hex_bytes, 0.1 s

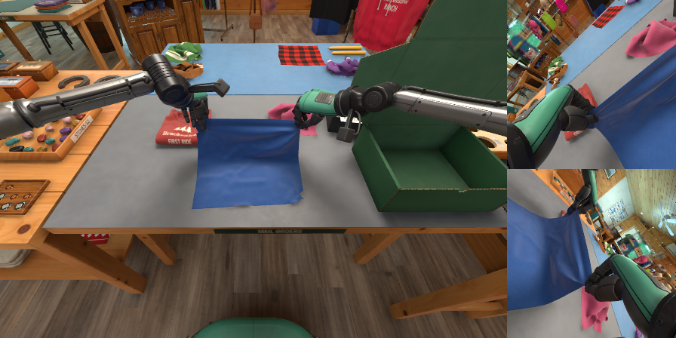R 135 377 485, -11 92 37, -83 -29 48, 0, tips 15 43 124, 19 52 126, 4 50 126, -13 47 122, -28 49 109. L -142 377 486, 0 100 4, -6 4 -100, 0, tips 16 -43 125, 23 -51 126, 5 -48 125, -12 -47 122, -28 -49 109. Base. Head 0 43. Camera 501, 0 76 65, 100 0 0

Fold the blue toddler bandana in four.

83B7DB80180C7F97EEFFF80080080080080080080080080080080080080080080080884181D83C7F47F7FFF800800800800800800800800800800800800800800800800800800800800
